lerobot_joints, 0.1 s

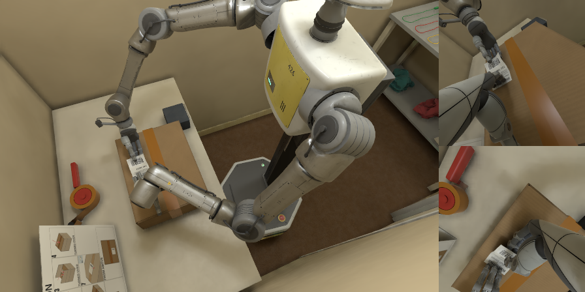R joints 75 34 -126 60 -14 38 -108, 657 -70 934, -15 90 -41, 6 -40 -91, 7, tips 17 39 133, 26 62 135, 9 62 134, -11 58 131. L joints 28 17 -31 90 43 -80 -31, 603 100 904, -5 17 -98, -33 93 18, 104, tips 6 39 115, 25 -142 112, 7 -144 112, -12 -143 108. Torso joints 917. Base. Camera 442 466 1886, -14 -47 -87, -97 23 2
{"right_j1.pos": 75.3, "right_j2.pos": 34.3, "right_j3.pos": -125.6, "right_j4.pos": 59.8, "right_j5.pos": -14.2, "right_j6.pos": 37.6, "right_j7.pos": -108.3, "right_grip.pos": 7, "right_thumb_x.pos": 16.7, "right_thumb_y.pos": 38.7, "right_thumb_z.pos": 133.4, "right_index_x.pos": 25.7, "right_index_y.pos": 62.3, "right_index_z.pos": 135.1, "right_middle_x.pos": 8.7, "right_middle_y.pos": 62.0, "right_middle_z.pos": 134.5, "right_ring_x.pos": -11.4, "right_ring_y.pos": 58.0, "right_ring_z.pos": 131.1, "left_j1.pos": 27.9, "left_j2.pos": 16.9, "left_j3.pos": -31.1, "left_j4.pos": 90.1, "left_j5.pos": 42.8, "left_j6.pos": -80.4, "left_j7.pos": -31.2, "left_grip.pos": 100, "left_thumb_x.pos": 5.7, "left_thumb_y.pos": 39.1, "left_thumb_z.pos": 115.0, "left_index_x.pos": 24.8, "left_index_y.pos": -142.0, "left_index_z.pos": 111.7, "left_middle_x.pos": 6.6, "left_middle_y.pos": -143.8, "left_middle_z.pos": 111.7, "left_ring_x.pos": -11.7, "left_ring_y.pos": -143.1, "left_ring_z.pos": 108.1, "t1.pos": 916.8, "forward.pos": 0.0, "left.pos": 0.0, "turn_left.pos": 0.0}

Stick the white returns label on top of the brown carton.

{"right_j1.pos": 75.3, "right_j2.pos": 34.2, "right_j3.pos": -125.6, "right_j4.pos": 59.6, "right_j5.pos": -14.1, "right_j6.pos": 37.7, "right_j7.pos": -108.3, "right_grip.pos": 20, "right_thumb_x.pos": 15.7, "right_thumb_y.pos": 34.7, "right_thumb_z.pos": 134.4, "right_index_x.pos": 25.5, "right_index_y.pos": 69.9, "right_index_z.pos": 135.0, "right_middle_x.pos": 7.7, "right_middle_y.pos": 72.0, "right_middle_z.pos": 135.5, "right_ring_x.pos": -11.4, "right_ring_y.pos": 67.0, "right_ring_z.pos": 131.1, "left_j1.pos": 28.3, "left_j2.pos": 16.8, "left_j3.pos": -31.7, "left_j4.pos": 89.3, "left_j5.pos": 42.3, "left_j6.pos": -81.1, "left_j7.pos": -30.7, "left_grip.pos": 100, "left_thumb_x.pos": 5.7, "left_thumb_y.pos": 39.7, "left_thumb_z.pos": 114.5, "left_index_x.pos": 24.9, "left_index_y.pos": -142.5, "left_index_z.pos": 112.1, "left_middle_x.pos": 5.7, "left_middle_y.pos": -138.8, "left_middle_z.pos": 115.4, "left_ring_x.pos": -11.7, "left_ring_y.pos": -142.6, "left_ring_z.pos": 108.6, "t1.pos": 916.5, "forward.pos": 0.0, "left.pos": 0.0, "turn_left.pos": 0.0}
